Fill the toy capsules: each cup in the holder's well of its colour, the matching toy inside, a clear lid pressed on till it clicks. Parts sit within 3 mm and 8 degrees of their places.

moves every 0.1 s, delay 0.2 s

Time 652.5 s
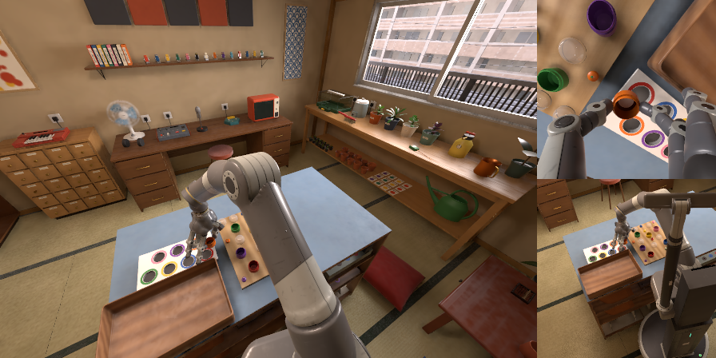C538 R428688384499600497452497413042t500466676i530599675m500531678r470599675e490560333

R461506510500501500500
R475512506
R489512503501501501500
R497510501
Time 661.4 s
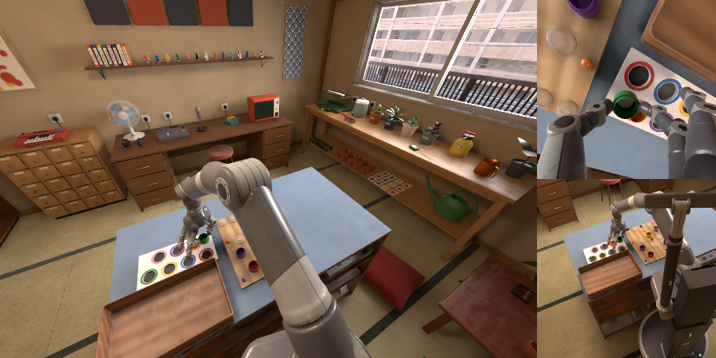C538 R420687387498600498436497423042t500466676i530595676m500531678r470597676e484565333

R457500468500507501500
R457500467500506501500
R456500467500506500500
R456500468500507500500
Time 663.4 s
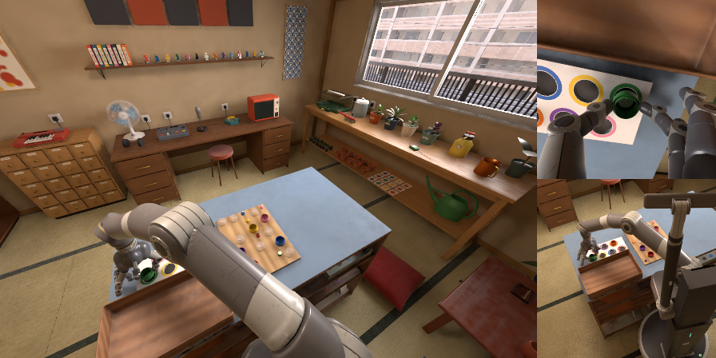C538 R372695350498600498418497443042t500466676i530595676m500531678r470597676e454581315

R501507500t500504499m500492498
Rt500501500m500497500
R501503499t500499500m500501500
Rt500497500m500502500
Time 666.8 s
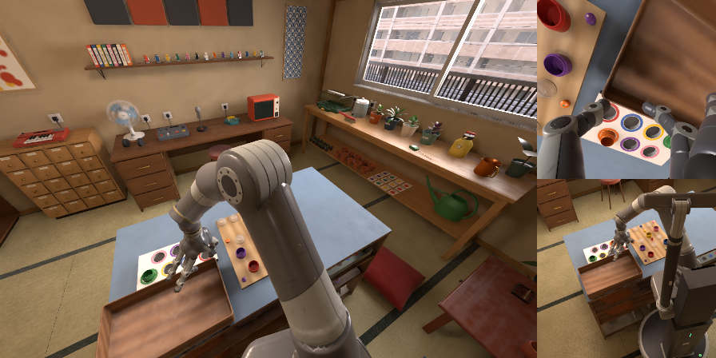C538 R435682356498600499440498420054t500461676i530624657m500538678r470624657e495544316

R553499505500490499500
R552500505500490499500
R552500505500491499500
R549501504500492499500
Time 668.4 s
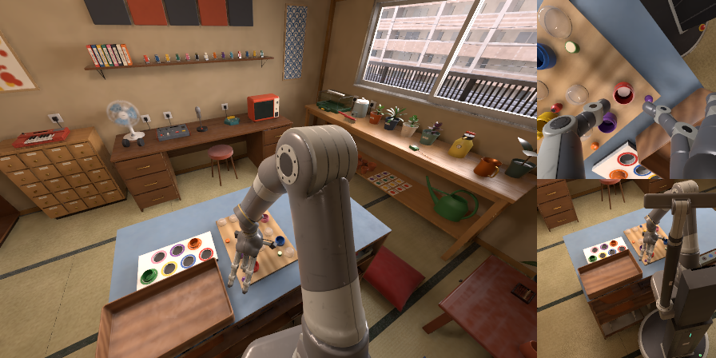C538 R482688360499600497465497406054t500461676i530624657m500538678r470624657e517538316

R503522501
R502519501
R501512501
R500505500
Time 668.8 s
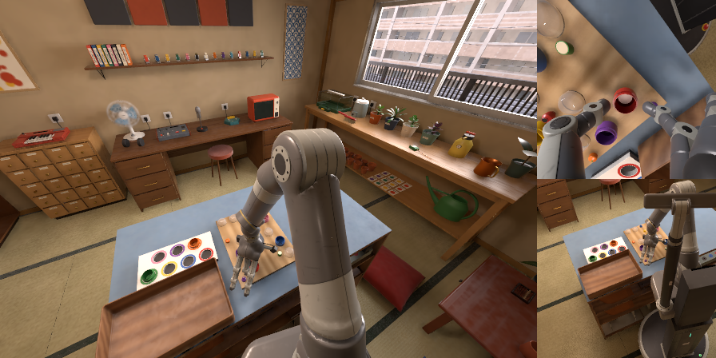C538 R483696361499600497465497406054t500461676i530624657m500538678r470624657e515542322

hold
hold
Rt500504500m500495499
hold
Rt500505500m500495500
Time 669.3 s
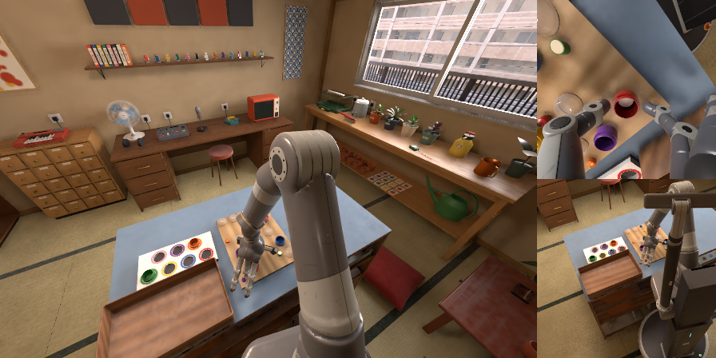C538 R483698361499600497465497406054t500461676i530624657m500538678r470624657e514544324

Rt500504500m500496500
Rt500504500m500496500
Rt500501500m500498500
Rt500504499i500496504m500493498r500498502
Rt500505499i500493506m500491498r500493506
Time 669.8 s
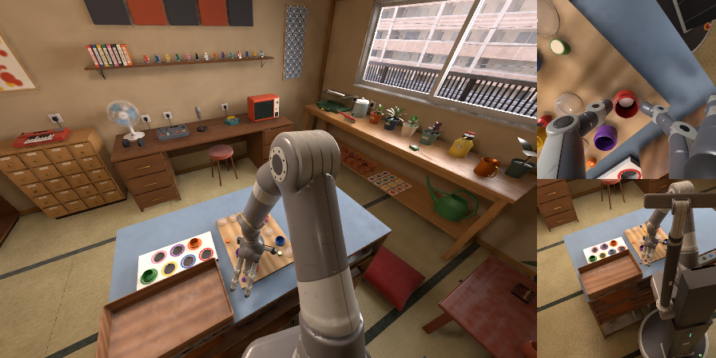C538 R483698361499600497465497406044t500465676i530624657m500533678r470624657e514543324

Ri500493506r500492507
Rt500506499i500492506m500491498r500492507
Ri500492506r500492506
Ri500492506r500492506
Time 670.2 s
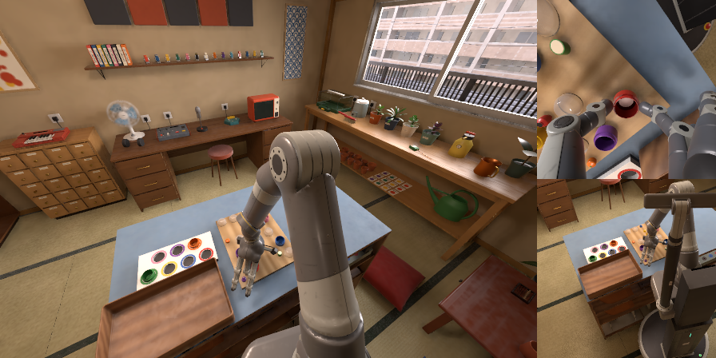C538 R483698361499600497465497406043t500465676i530618662m500531678r470618663e514543324

Ri500492505r500493505
R500499500i500492505
R500495500i500492505r500498501
R499490500i500492505
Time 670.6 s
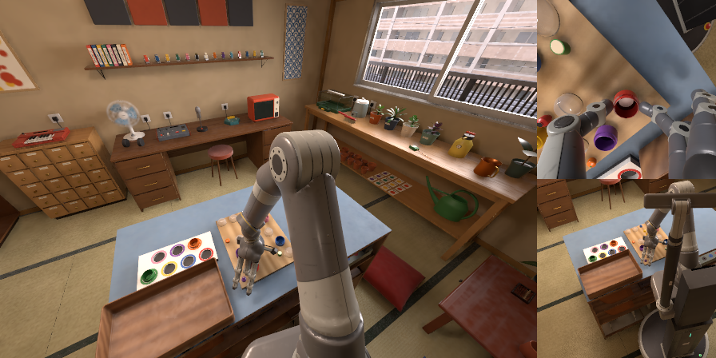C538 R483698361499600497465497406042t500466676i530608670m500531678r470609669e514543324

R496481501500501500500i500494503r500499500
R490474502500503500500i500497501r500496502
R478471506500507500500i500498500r500495503
R466472509500511500500i500497501r500494503e486495487
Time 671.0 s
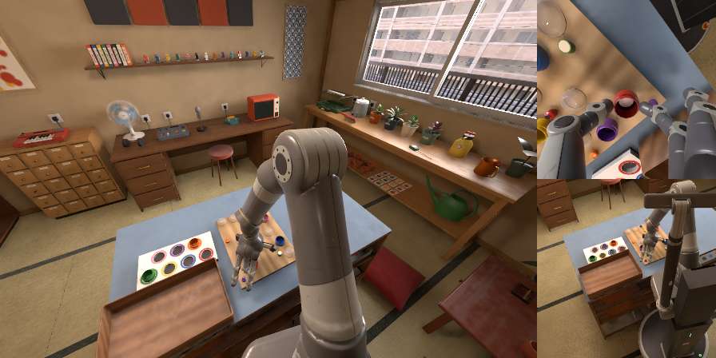C538 R481692361499600498464497407042t500466676i530599675m500531678r470607671e515541321

R457478512499515499500i500496502
R453484513500517500500
R453492513500518500500r500496502
R454497513500518500500
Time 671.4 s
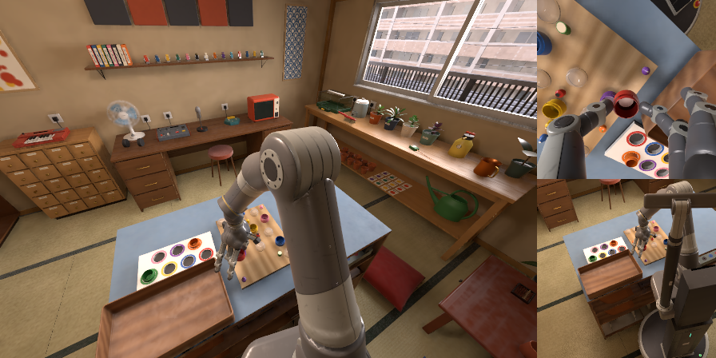C538 R466681366499600498447497415042t500466676i530596676m500531678r470600674e511539316

R452502513500517500500
R452507513500517500500
R454513513501516501500r500498501
R458518512501514501500
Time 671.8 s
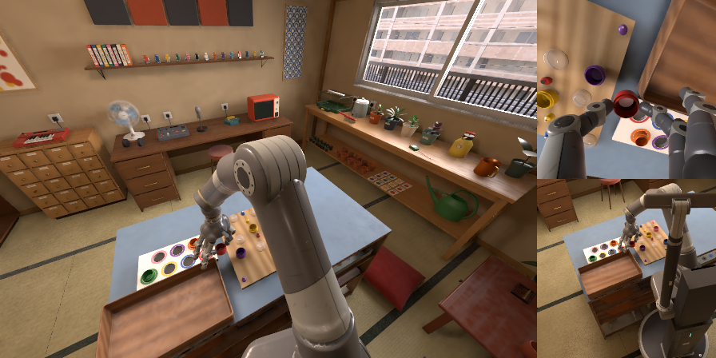C538 R445680371499600498426497433042t500466676i530595676m500531678r470597676e499545319

R467521508500510501500
R478522506501507501500
R489517504
R496511501501501501500
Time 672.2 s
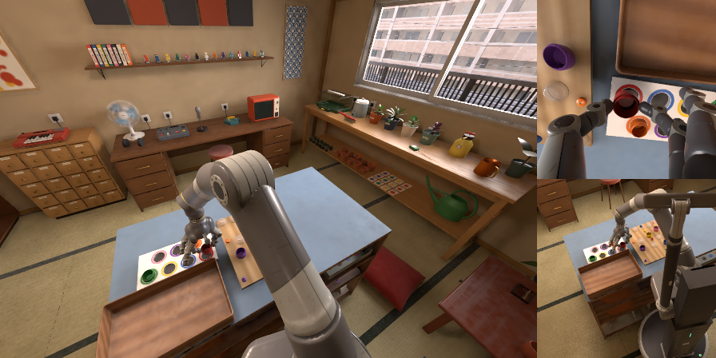C538 R428689376498600498414497449042t500466676i530595676m500531678r470596676e487555325

R499505501
R501503500500500500500
R501501500
hold
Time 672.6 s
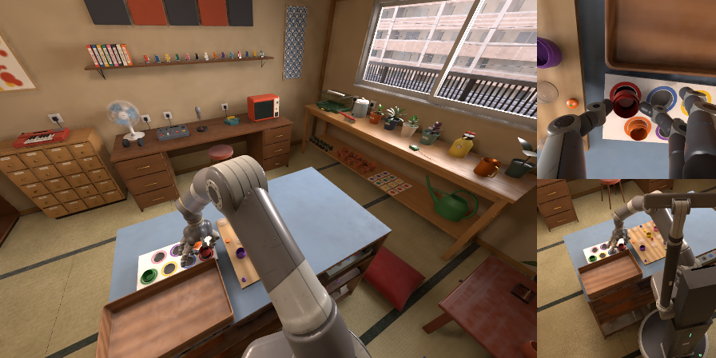C538 R426693376498600499413497451042t500466676i530595676m500531678r470596676e483559327

hold
hold
R500503500
R500506500
R500510500
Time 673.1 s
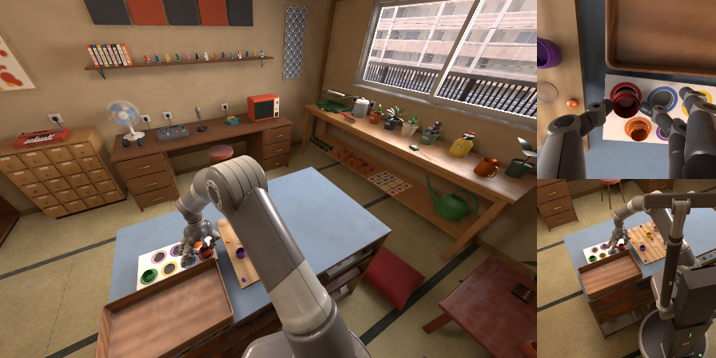C538 R426693376498600499413498451042t500466676i530595676m500531678r470596676e483559327

R500512500
R500510500
R501507500t500505499m500494499
Rt500502500m500498500
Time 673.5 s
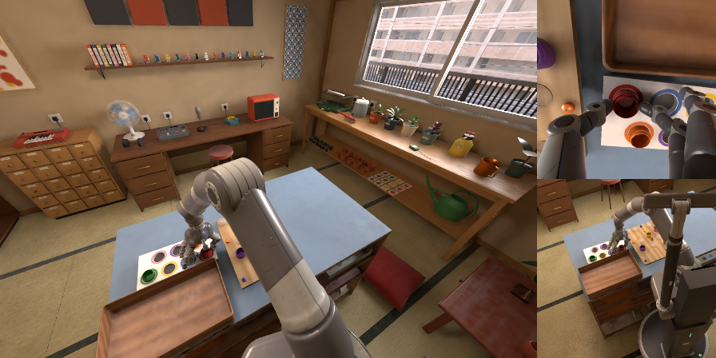C538 R426698376498600499413498451042t500466676i530595676m500531678r470596676e482562328

Rt500499500m500501500
Rt500498500m500502500
Rt500496500m500503500
Rt500496500m500504500
Ri500504498r500504498
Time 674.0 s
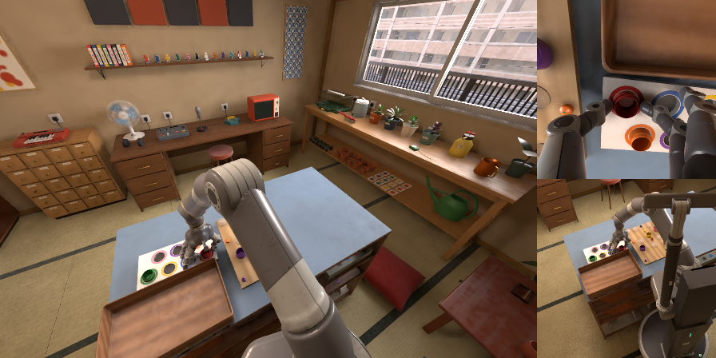C538 R426699376498600499413497451046t500464676i530595676m500534678r470596676e481562329

Ri500516491r500516491
Ri500519489r500517490
Rt500499500i500519488r500516490
Ri500515489r500514490
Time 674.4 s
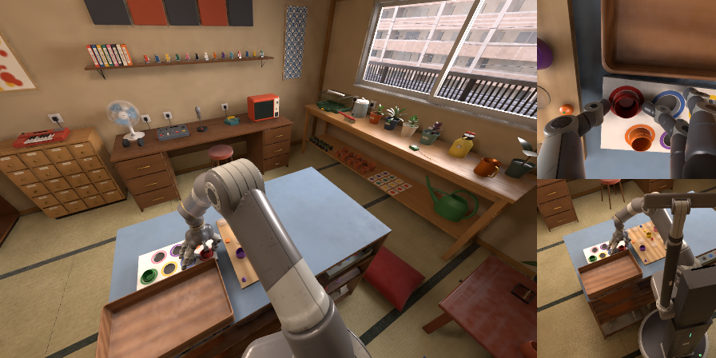C538 R426699376498600499413498451052t500461676i530604672m500537678r470605672e481562329

Ri500511492r500511491
Rr500508493
R500499500i500503497
R500496500r500503497
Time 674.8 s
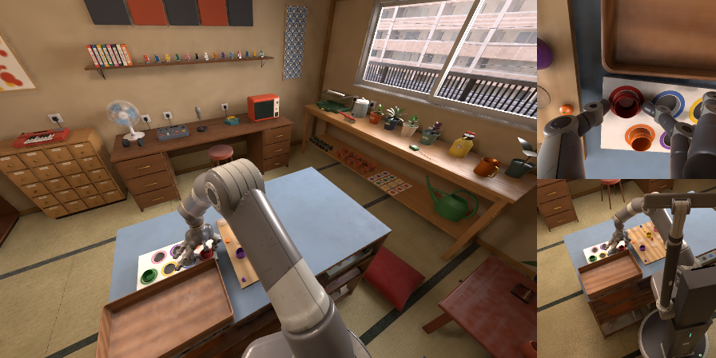C538 R426699376498600499413497451053t500461676i530623659m500537678r470621661e481562329

R501490500i500503497r500505496
R506483501
R513477502
R526477505500498500500i500505496
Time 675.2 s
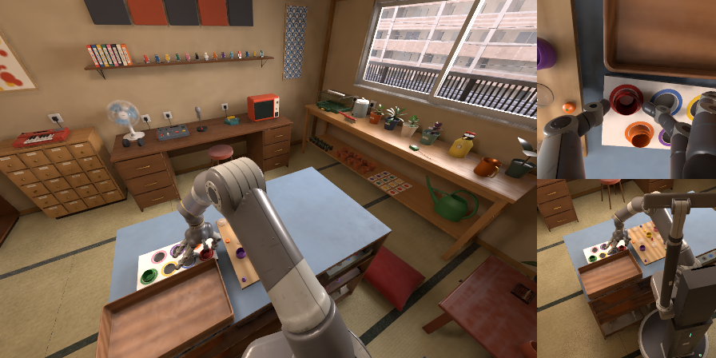C538 R426696376498600499413497451053t500461676i530621660m500537678r470621660e482561328

R539481507500497500500
R547488509499496500500i500503497e526483497
R550493510499494500500
R550498510500494500500
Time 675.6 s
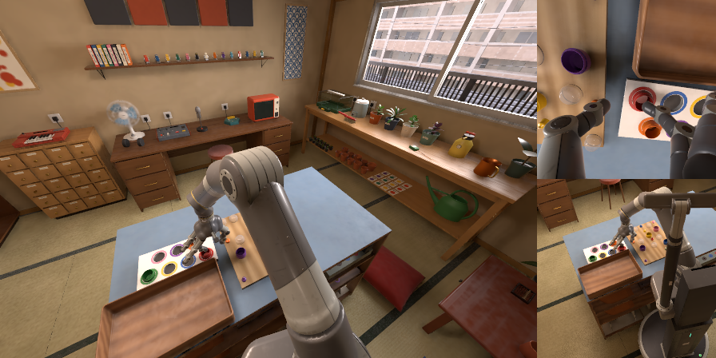C538 R439687379497600499415497448053t500461676i530625657m500537678r470623658e491553326

R550500509500494499500
R551500510500494499500i500499500
R551500510499494500500
R550500510499494500500
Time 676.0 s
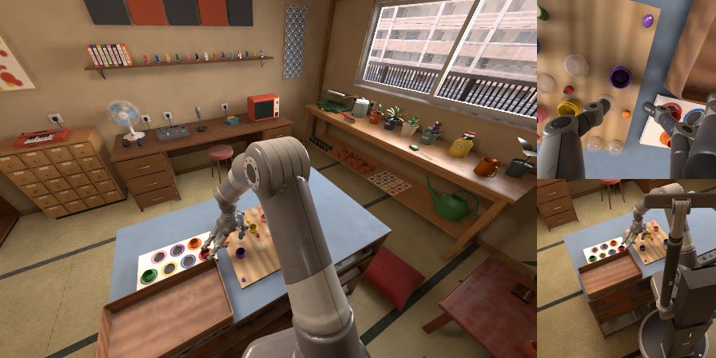C538 R461686383498600499420497440053t500461676i530625656m500537678r470623658e502548326

R550500509500494499500i500501500
R550500509500494499500i500500501
R550499509500494500500i500500501
R549500510500494500500
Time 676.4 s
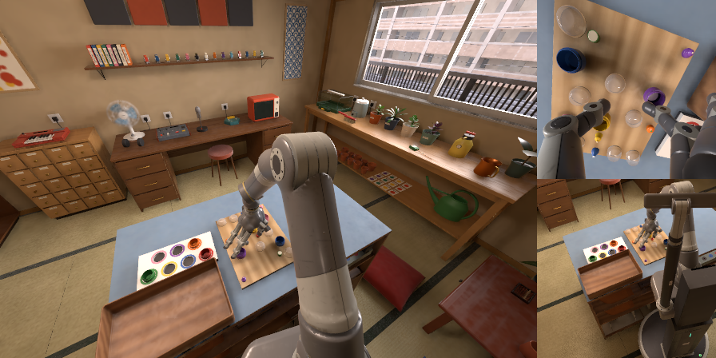C538 R484686387498600498427497432053t500461676i530626656m500537678r470623658e515546327

R547500509500495499500
R539501507500496499500
R530502506500496500500i500501499
R519504504
